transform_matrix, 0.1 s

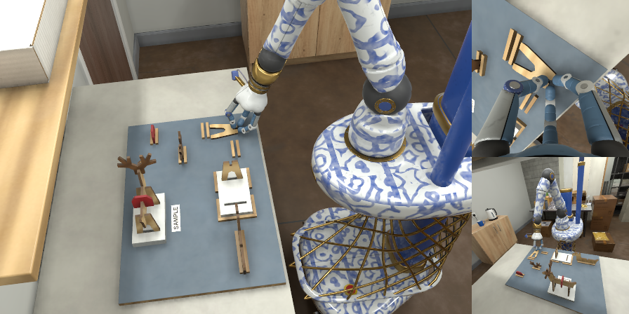R 410 -149 880, 39 0 -92, -92 0 -39, 10, tips 0 -13 146, 11 6 147, -11 6 146. Base. Camera 463 806 1858, -3 -65 -76, -99 10 -6
matrix: 0.002 -0.919 0.394 0.410 -1.000 -0.003 -0.001 -0.149 0.002 -0.394 -0.919 0.880; gripper: 0.010; thumb: 0.000 -0.013 0.146; index: 0.011 0.006 0.147; middle: -0.011 0.006 0.146
base: 0.000 0.000 0.000

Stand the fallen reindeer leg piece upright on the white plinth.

matrix: 0.003 -0.919 0.394 0.413 -1.000 -0.004 -0.001 -0.148 0.002 -0.394 -0.919 0.879
